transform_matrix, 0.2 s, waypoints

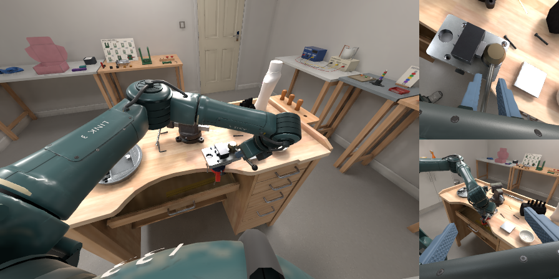R 399 -321 647, 28 92 -27, 95 -22 24, 110. L 499 2 386, 36 38 -85, 74 -68 1, 25. Base. Head 14 41. Camera 111 21 775, 73 19 -66, 25 -97 0
right matrix: -0.164 0.946 0.281 0.399 0.321 -0.219 0.922 -0.321 0.933 0.241 -0.267 0.647; gripper: 0.110
left matrix: 0.570 0.737 0.365 0.499 0.631 -0.676 0.380 0.002 0.527 0.013 -0.850 0.386; gripper: 0.025
base: 0.000 0.000 0.000
head: 0.253 0.722

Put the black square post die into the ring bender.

right matrix: -0.164 0.945 0.282 0.399 0.320 -0.219 0.922 -0.321 0.933 0.242 -0.267 0.647
left matrix: 0.569 0.737 0.365 0.499 0.631 -0.676 0.380 0.009 0.527 0.014 -0.850 0.404
